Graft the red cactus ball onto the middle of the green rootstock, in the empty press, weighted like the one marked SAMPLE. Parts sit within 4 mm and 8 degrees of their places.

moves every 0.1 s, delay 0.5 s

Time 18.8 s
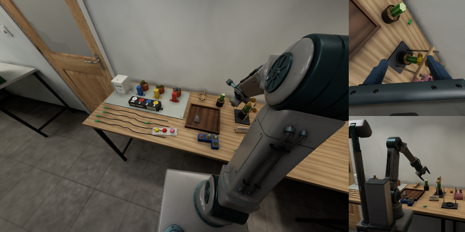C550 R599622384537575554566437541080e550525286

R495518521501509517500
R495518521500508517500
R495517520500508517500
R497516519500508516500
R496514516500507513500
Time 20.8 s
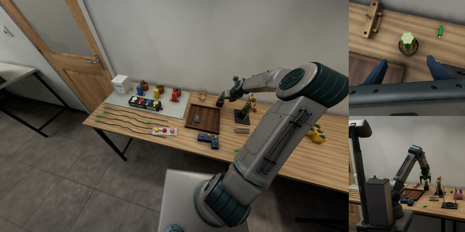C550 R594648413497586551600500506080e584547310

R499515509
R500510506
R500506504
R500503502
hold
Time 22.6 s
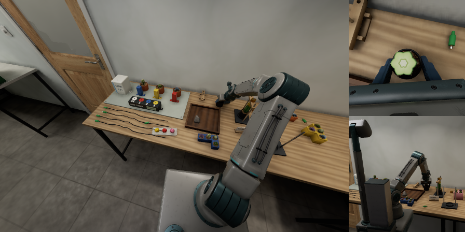C550 R594664425497586551600500506055e586561325

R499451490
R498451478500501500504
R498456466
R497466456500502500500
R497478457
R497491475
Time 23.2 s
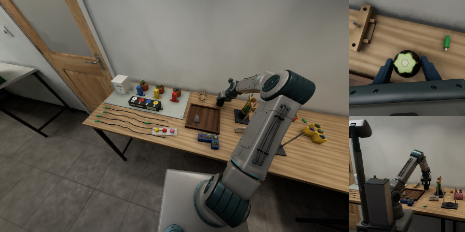C550 R595655424497586551600500506056e585557322

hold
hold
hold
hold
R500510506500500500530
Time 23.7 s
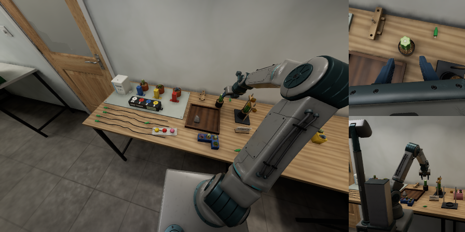C550 R593635407499585552600499503050e579539303

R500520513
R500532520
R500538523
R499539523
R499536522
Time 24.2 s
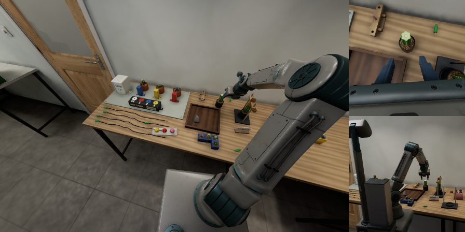C550 R593635405499586552600500503050e579539302

R500531519
R500527517
R500520512
R499514508
R500508504
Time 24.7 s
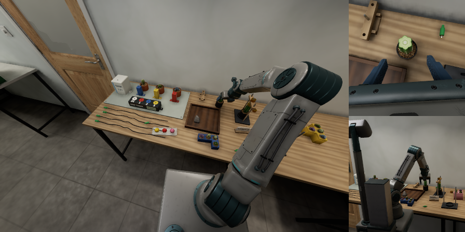C550 R593651415498586551600500503080e582549315

R500504502
R500501501
hold
hold
R500500500500500500470
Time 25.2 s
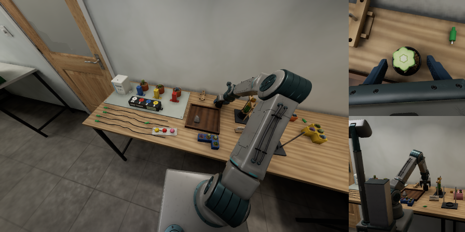C550 R593663423498586551600500503080e584559324

hold
hold
hold
hold
R501500500500500500494
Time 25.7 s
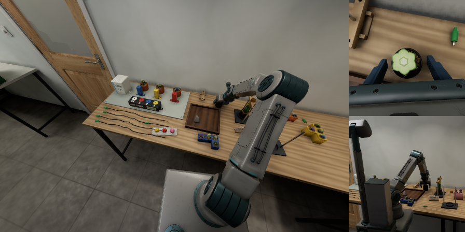C550 R593665423499586552600500503080e584559325

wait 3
R500488500
R500475499
R499459496
R499451490
R499450479500501500500
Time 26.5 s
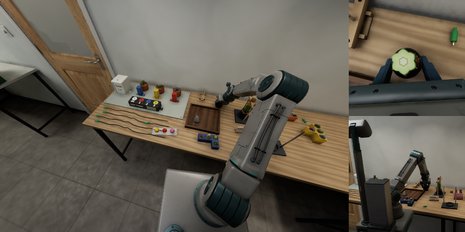C550 R593665423499586552600500503055e584560325

R498455466
R497465456500501501500
R497475449500502501500
R498485444500502500500
R497490442499502500500
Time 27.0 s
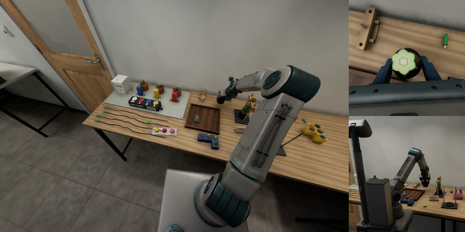C550 R592650421499586552600500503055e581552319

R499493442499502500500
R502495442500502500500
R505495442500502500500
R509495442500502501500e478486460
R514494443500502501500e470488468
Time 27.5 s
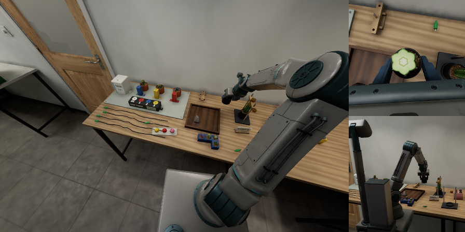C550 R591634399500585552600500500055e576535297

R518494445500502500500
R523494447500502500500
R528494449500502500500
R534494453500502500500
R538494456500503500500
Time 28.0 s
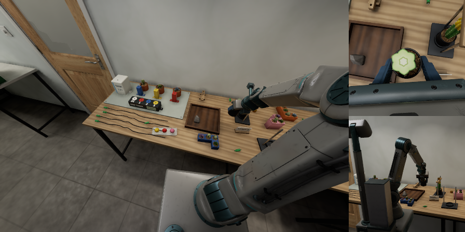C550 R593631369502586552600500496055e567526275

R542494459
R545495462500502500500
R547496465500502500500
R548499467500503500500
R548506469499503500500
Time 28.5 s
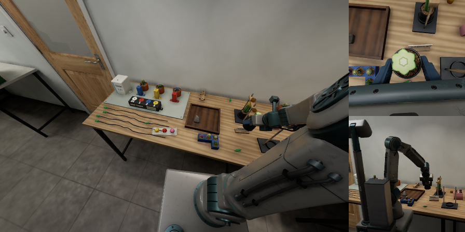C550 R606628342504586552600500493055e552522267

R546515472
R541527479500502500500
R533537487500503500500
R521540497e542520486
R511536503500502499500e534518490
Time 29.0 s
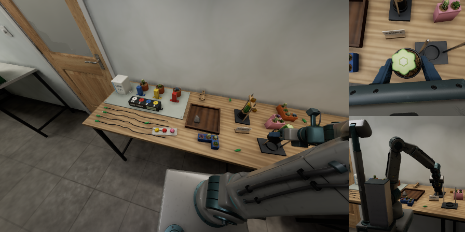C550 R629626322506586551599500489055e562523261

R504528505
R501519505
R500510503
hold
hold
